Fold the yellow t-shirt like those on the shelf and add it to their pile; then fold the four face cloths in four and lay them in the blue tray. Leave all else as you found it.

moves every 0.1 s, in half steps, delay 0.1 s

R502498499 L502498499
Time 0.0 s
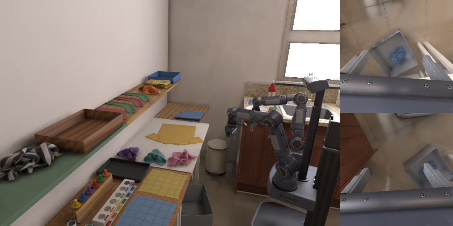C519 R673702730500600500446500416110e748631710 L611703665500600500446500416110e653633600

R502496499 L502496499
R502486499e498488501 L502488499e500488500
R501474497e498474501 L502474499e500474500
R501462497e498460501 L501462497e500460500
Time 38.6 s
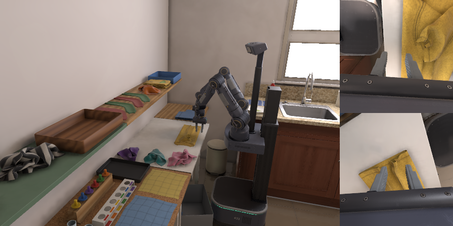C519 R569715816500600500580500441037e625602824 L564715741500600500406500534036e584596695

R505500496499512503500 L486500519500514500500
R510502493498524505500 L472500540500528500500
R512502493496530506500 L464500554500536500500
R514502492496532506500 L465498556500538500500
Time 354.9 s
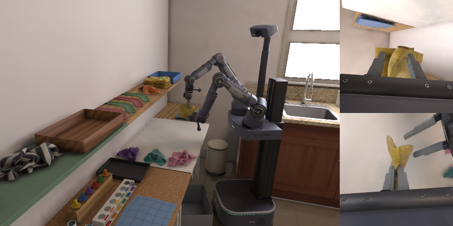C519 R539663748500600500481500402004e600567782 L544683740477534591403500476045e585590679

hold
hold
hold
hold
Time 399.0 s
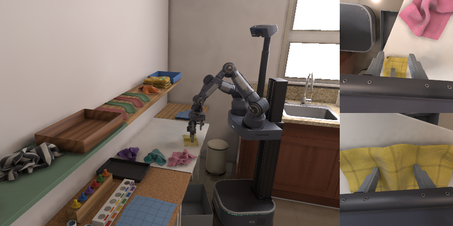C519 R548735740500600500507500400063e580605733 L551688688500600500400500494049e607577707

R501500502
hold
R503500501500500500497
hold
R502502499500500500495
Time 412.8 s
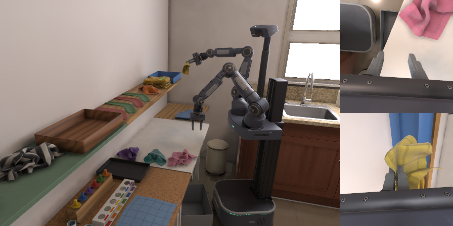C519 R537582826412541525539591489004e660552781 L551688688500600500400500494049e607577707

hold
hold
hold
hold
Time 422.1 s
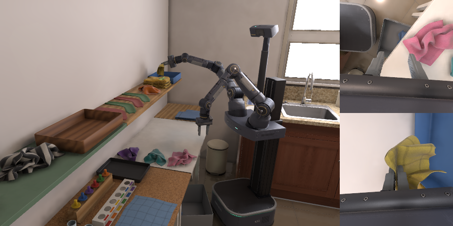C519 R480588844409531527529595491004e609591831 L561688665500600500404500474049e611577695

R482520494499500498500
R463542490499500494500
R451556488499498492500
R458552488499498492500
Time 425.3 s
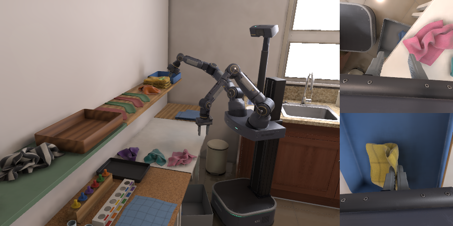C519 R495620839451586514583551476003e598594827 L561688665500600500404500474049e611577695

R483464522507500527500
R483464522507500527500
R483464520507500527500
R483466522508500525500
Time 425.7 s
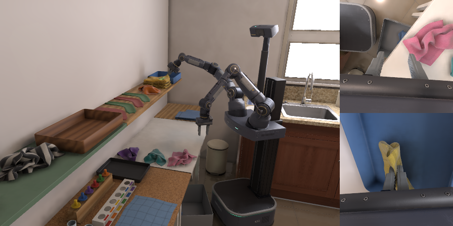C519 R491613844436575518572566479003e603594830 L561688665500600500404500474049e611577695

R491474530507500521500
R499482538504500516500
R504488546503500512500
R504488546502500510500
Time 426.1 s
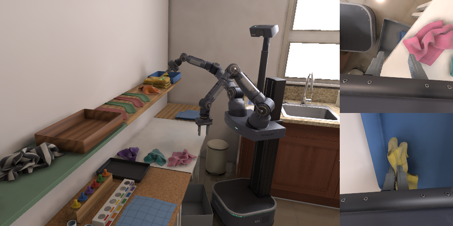C519 R489610851429567521564574482003e606595833 L561688665500600500404500474049e611577695

R504488544502502510500
R503488542504502509500
R505492526502500506500
hold
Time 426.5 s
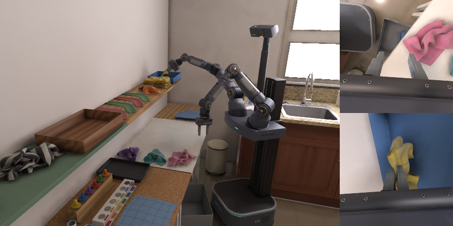C519 R490608860425562522560578483003e607597834 L561688665500600500404500474049e611577695

R504496498
hold
hold
R501480487
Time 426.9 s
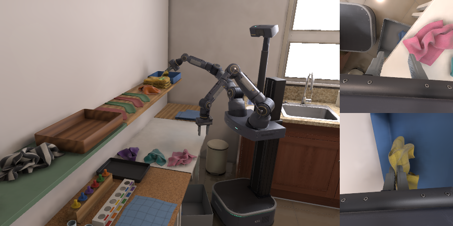C519 R490608860425562522559579483003e607597834 L561688665500600500404500474049e611577695

R500464474499500498500
R499454468
R500456470501500497500
R498458470501500497500
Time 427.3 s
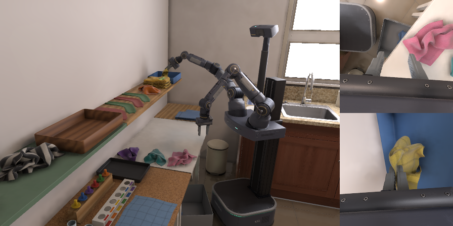C519 R489600855425563522560578482003e605593831 L561688665500600500404500474049e611577695

R498460470498500496500
R488474468
R479490466499500498500
R472502464499500498500
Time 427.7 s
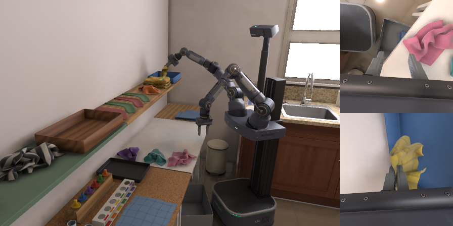C519 R486596849427565521562576482003e599591826 L561688665500600500404500474049e611577695

R472502464498500496500
R474500465
R475500467501500497500
R484502478
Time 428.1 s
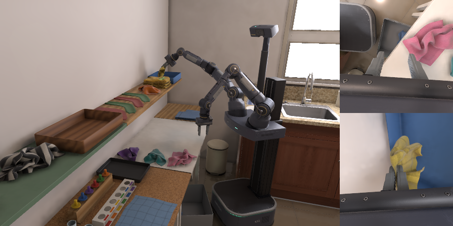C519 R480596842428567521564575481003e592592821 L561688665500600500404500474049e611577695

R495500489
hold
hold
R504496498
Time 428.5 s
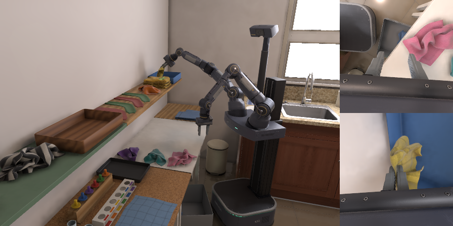C519 R479597841429567521564574482003e591592820 L561688665500600500404500474049e611577695

hold
hold
hold
hold
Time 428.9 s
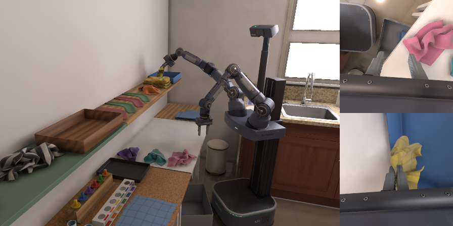C519 R479597841429567521564574482003e591592820 L561688665500600500404500474049e611577695

hold
hold
hold
hold
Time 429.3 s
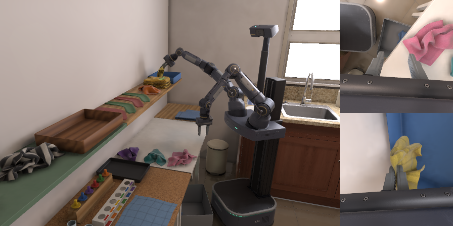C519 R479597841429567521564574482003e591592820 L561688665500600500404500474049e611577695

hold
hold
hold
hold
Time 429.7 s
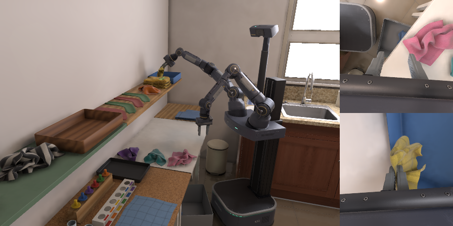C519 R479597841429567521564574482003e591592820 L561688665500600500404500474049e611577695

hold
R501498497
R492508497
R481520495499500503500
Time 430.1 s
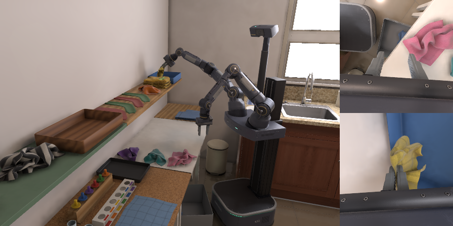C519 R477598841429567521564574482003e590592820 L561688665500600500404500474049e611577695

R473526494
R475524498502500504500
R494514511
R515506526
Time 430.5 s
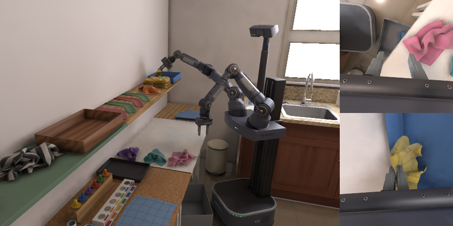C519 R473603841428566521563576482003e587596819 L560688665500600500404500474049e611577695

R526502537
R527502538
R525504539
R524502535
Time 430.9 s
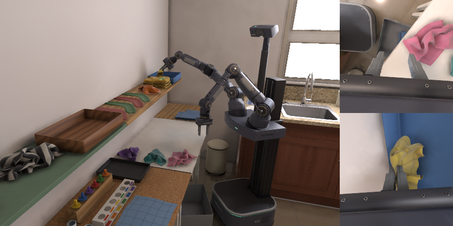C519 R478604849427565521563576482003e592596824 L561688665500600500404500474049e611577695

R518500523
hold
R504496498
hold
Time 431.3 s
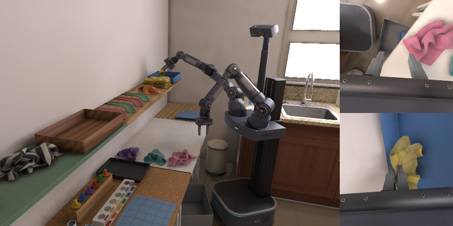C519 R480604853427565521563576482003e593596825 L561688665500600500404500474049e611577695

hold
hold
R519506498498500496500
R534514498497500493500
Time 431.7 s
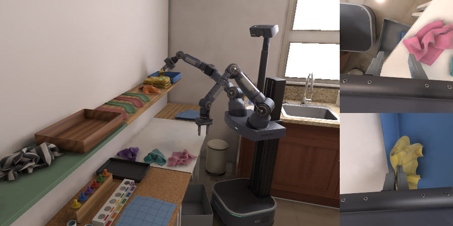C519 R480604853428566521564575482003e594596825 L561688665500600500404500474049e611577695

R542516497498500490500
R541516495498500490500
R537518495497500488500
R533520497494500485500
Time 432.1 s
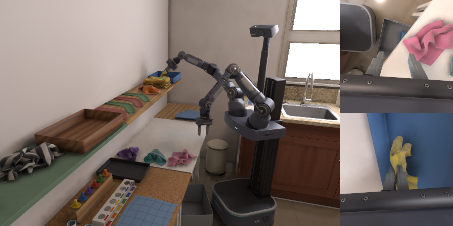C519 R488609852433572520569570480003e600595829 L561688665500600500404500474049e611577695

R532520497495500483500
R532520497496500484500
R521512498498500490500
R510502498
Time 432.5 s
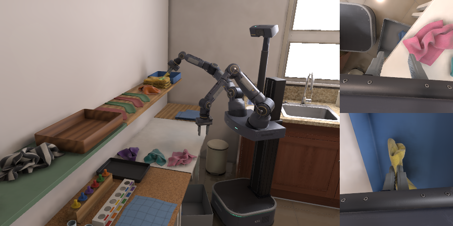C519 R493613852441579517576562478003e600595829 L561688665500600500404500474049e611577695

hold
hold
R511508495498500494500
R519518494497500488500
R522524495496500486500
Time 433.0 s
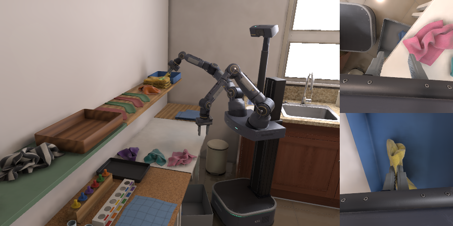C519 R494614852443580517577560477003e600595829 L561688665500600500404500474049e611577695

R524524494496500486500
R524526494496500484500
R522522495496500486500
R513514495496500491500
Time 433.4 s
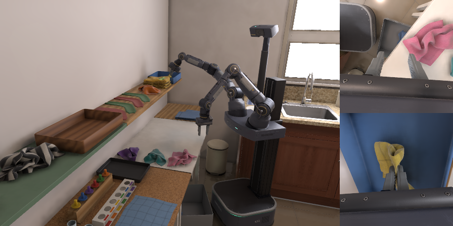C519 R499620851452587514583550476003e599596829 L561688665500600500404500474049e611577695

R507504497498500496500
hold
hold
R504496498500500500510
R504496498500500500504
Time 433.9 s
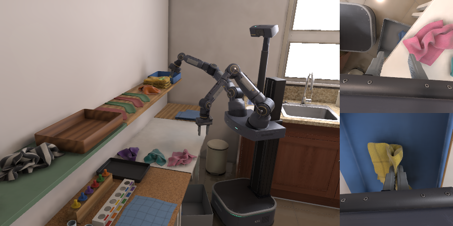C519 R499621851454588513584548475003e599596829 L561688665500600500404500474049e611577695

R504498498500500500508
hold
R504498498501500502510
hold
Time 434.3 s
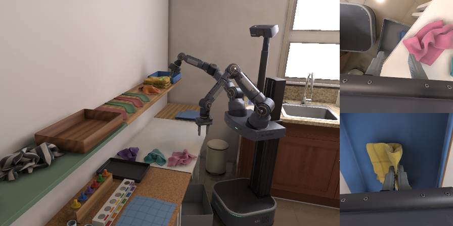C519 R499621851454588513584548475009e599596829 L561688665500600500404500474049e611577695

hold
hold
R504496498500500500503
R509488496
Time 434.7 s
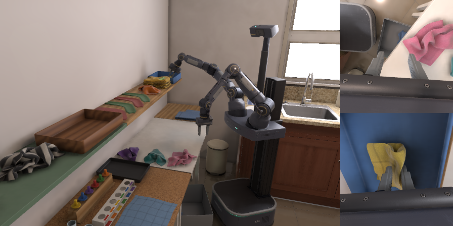C519 R499621851453587514584549476020e600596829 L561688665500600500404500474049e611577695

R513480495
R515474494
R516472496500500500505
R519468494501500502500
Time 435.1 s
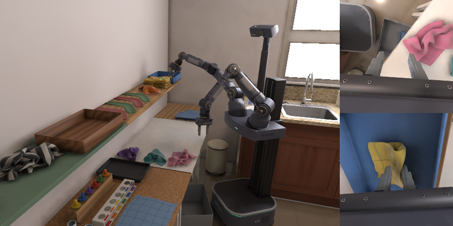C519 R501617850453587514584549475025e601594829 L561688665500600500404500474049e611577695

R525464492502500504503
R527460491502500504500
R525456492502500506506
R518450490503500512500
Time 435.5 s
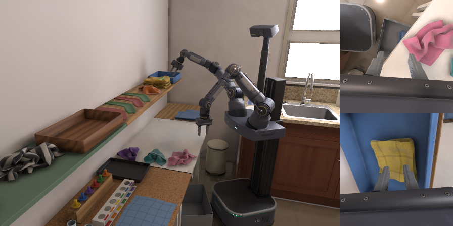C519 R506609849451586515583551476034e606590829 L561688665500600500404500474049e611577695

R510440487505500517506
R504434485505500522500
R503438486504500520500
R502460490504500514500
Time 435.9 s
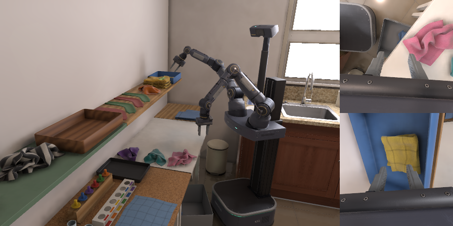C519 R506599847441579517576561478040e612585828 L561688665500600500404500474049e611577695

R502482495
hold
hold
R511488460502500506503
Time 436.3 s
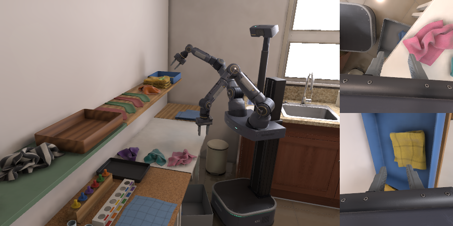C519 R506595846438577518574564478040e613584828 L561688665500600500404500474049e611577695

R516480421504500514505
R521472397505500517500e553468491
R520474400504500516508
R518474399504500516500
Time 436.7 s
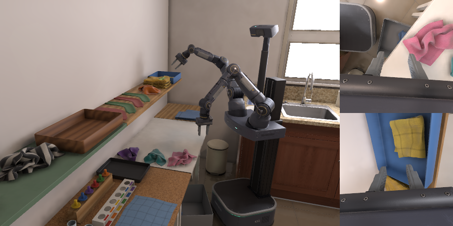C519 R509591831432570520568571480048e623578826 L561688665500600500404500474049e611577695

R519474401504500516500
R519474403504498516500
R520472400504498516505e521472472
R520472400504500516500e514474472
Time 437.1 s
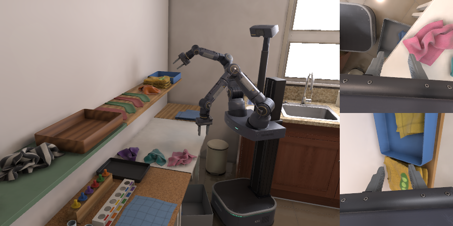C519 R512587811425562522559579483053e629571820 L561688665500600500404500474049e611577695

R520472400504500516500
R519474401503500516500
R519476407504500514500
R515484439502500510500
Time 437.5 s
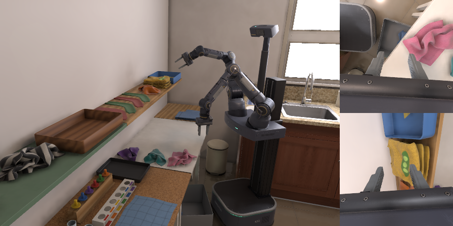C519 R516581789418551524549586485053e631565812 L561688665500600500404500474049e611577695

R508492477502498504503
hold
hold
hold
